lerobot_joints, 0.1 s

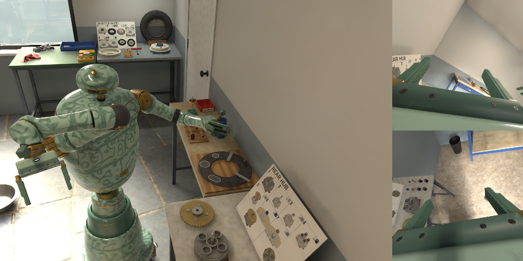R joints 127 -23 66 136 47 118 -125, 308 -458 444, 63 -26 -73, -48 -87 -11, 110. L joints 16 51 -4 110 -34 26 -75, 532 284 366, 69 -63 36, -73 -60 33, 110. Torso joints 371. Base. Camera 1014 -801 1131, -42 72 -54, 85 53 5
{"right_j1.pos": 127.4, "right_j2.pos": -22.9, "right_j3.pos": 66.2, "right_j4.pos": 135.5, "right_j5.pos": 46.9, "right_j6.pos": 118.4, "right_j7.pos": -125.4, "right_grip.pos": 100, "left_j1.pos": 15.9, "left_j2.pos": 51.0, "left_j3.pos": -3.8, "left_j4.pos": 110.0, "left_j5.pos": -33.5, "left_j6.pos": 26.0, "left_j7.pos": -75.2, "left_grip.pos": 100, "t1.pos": 370.8, "forward.pos": 0.0, "left.pos": 0.0, "turn_left.pos": 0.0}

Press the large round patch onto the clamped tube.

{"right_j1.pos": 127.4, "right_j2.pos": -22.9, "right_j3.pos": 66.2, "right_j4.pos": 135.5, "right_j5.pos": 46.9, "right_j6.pos": 118.4, "right_j7.pos": -125.3, "right_grip.pos": 100, "left_j1.pos": 2.8, "left_j2.pos": 53.4, "left_j3.pos": 8.1, "left_j4.pos": 113.5, "left_j5.pos": -28.2, "left_j6.pos": 9.4, "left_j7.pos": -80.5, "left_grip.pos": 100, "t1.pos": 370.5, "forward.pos": 0.0, "left.pos": -0.1, "turn_left.pos": 0.0}
